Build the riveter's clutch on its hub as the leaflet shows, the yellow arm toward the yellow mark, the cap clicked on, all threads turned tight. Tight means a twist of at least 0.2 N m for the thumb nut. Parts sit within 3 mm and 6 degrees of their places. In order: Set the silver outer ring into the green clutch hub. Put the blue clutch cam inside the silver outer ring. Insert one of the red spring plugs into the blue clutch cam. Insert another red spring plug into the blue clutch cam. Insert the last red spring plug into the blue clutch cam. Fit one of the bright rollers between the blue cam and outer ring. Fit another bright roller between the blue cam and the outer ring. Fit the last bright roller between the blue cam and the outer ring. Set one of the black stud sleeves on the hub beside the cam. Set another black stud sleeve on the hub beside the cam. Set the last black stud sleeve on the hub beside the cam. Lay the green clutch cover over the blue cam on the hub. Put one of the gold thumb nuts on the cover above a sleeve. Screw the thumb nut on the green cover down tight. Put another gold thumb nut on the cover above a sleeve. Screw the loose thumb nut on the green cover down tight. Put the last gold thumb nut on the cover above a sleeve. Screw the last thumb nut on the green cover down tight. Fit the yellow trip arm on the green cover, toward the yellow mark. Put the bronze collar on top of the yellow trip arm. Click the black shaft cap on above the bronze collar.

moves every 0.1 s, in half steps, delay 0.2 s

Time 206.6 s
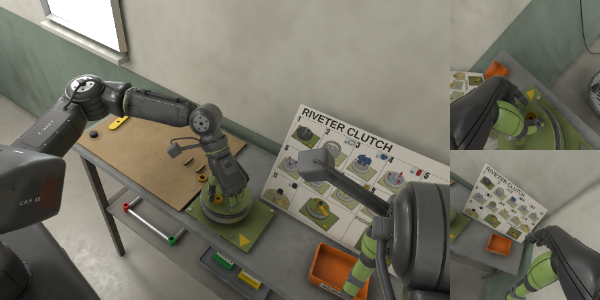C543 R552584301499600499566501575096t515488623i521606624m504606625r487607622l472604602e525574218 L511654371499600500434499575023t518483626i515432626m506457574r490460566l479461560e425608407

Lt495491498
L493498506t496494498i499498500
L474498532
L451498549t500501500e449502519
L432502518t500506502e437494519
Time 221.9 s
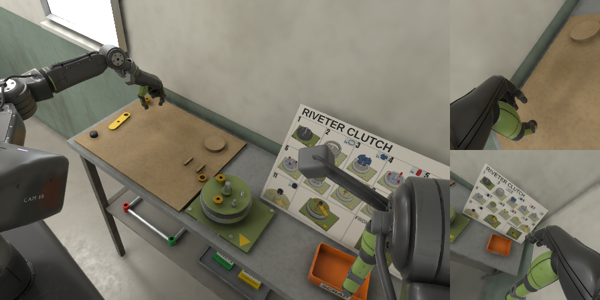C543 R553585301499600499567501575096t515488623i521606624m504606625r487607622l472604602e525574218 L442660480500600499417500445022t515479624i515427625m506456574r490460566l478461559e374615410

L461502565502472502500
L471502549502478502500
L484502530502486500500
L493500514502494500500
L497496505
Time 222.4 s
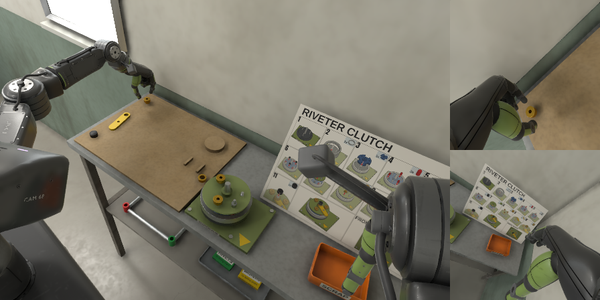C543 R553585301499600499567501575096t515488623i521606624m504606625r487607622l472604602e525574218 L432662496501600500432500426022t515479624i515427625m506456574r490460566l478461559e382616412

hold
hold
hold
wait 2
L501496496
hold
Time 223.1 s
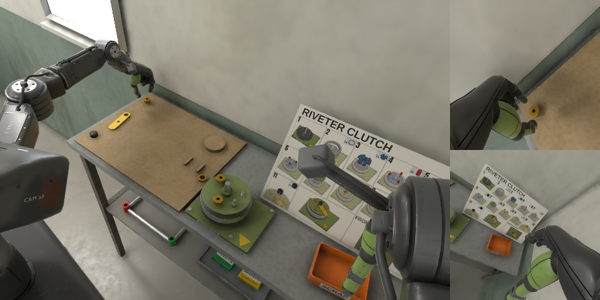C543 R553585301499600499567501575096t515488623i521606624m504606625r487607622l472604602e525574218 L432662497500600500433500426022t515479624i515427625m506456574r490460566l478461559e383616412

hold
hold
L502504502
L503510504500498500500
L505520505
L505526505498498502500
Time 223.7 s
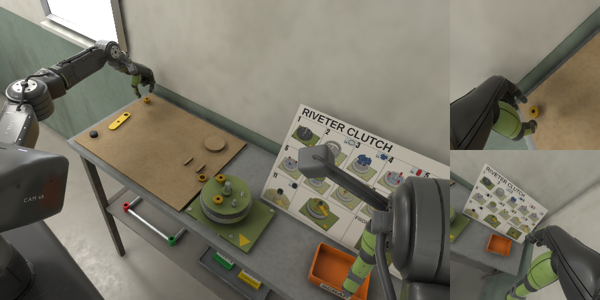C543 R553585301499600499567501575096t515488623i521606624m504606625r487607622l472604602e525574218 L433663497500600500433500426022t515479624i515427625m506456574r490460566l478461559e384616413

L505526503
L502524500
L500514498
L500506498
hold
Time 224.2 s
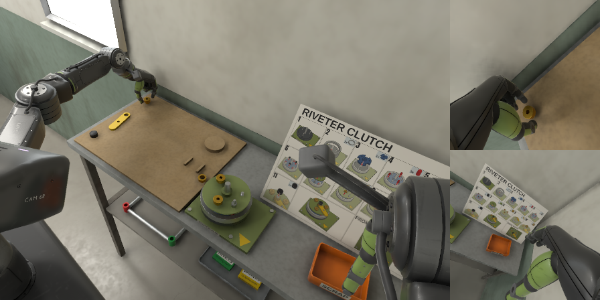C543 R553585301499600499567501575096t515488623i521606624m504606625r487607622l472604602e525574218 L433670498499600499434499425022t515479624i515427625m506456574r490460566l478461559e387620413

L500498498
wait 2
L500498498t500495500i500505500
hold
L500498500t500495500i500505500
Lt500496500i500505500
